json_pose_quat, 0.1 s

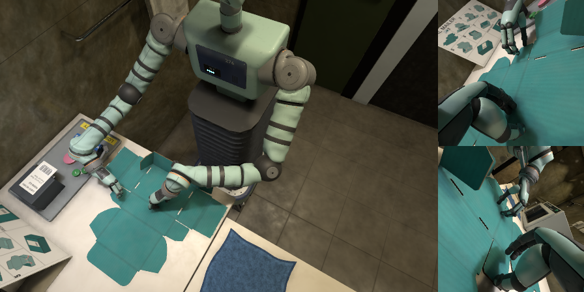R 582 -189 841, 29 25 -93, 11 95 29, 35, tips 11 13 105, 17 61 105, 4 61 105. L 528 -16 835, 1 -1 -100, -81 58 -1, 26, tips 12 -22 104, 18 -61 105, 3 -60 105. Base. Camera 656 328 1757, -42 -26 -87, -50 87 -2
{"right": {"position": [0.582, -0.189, 0.841], "rotation": [0.136, 0.076, 0.978, 0.138], "gripper": 0.035, "thumb": [0.011, 0.013, 0.105], "index": [0.017, 0.061, 0.105], "middle": [0.004, 0.061, 0.105]}, "left": {"position": [0.528, -0.016, 0.835], "rotation": [0.001, -0.457, 0.890, -0.005], "gripper": 0.026, "thumb": [0.012, -0.022, 0.104], "index": [0.018, -0.061, 0.105], "middle": [0.003, -0.060, 0.105]}, "base": [0.000, 0.000, 0.000]}

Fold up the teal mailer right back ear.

{"right": {"position": [0.583, -0.187, 0.849], "rotation": [0.135, 0.076, 0.978, 0.139], "gripper": 0.021, "thumb": [0.013, 0.020, 0.104], "index": [0.017, 0.060, 0.105]}, "left": {"position": [0.527, -0.013, 0.824], "rotation": [-0.003, -0.458, 0.889, 0.000], "gripper": 0.032, "thumb": [0.013, -0.016, 0.105], "index": [0.017, -0.065, 0.106], "middle": [0.003, -0.059, 0.106]}}
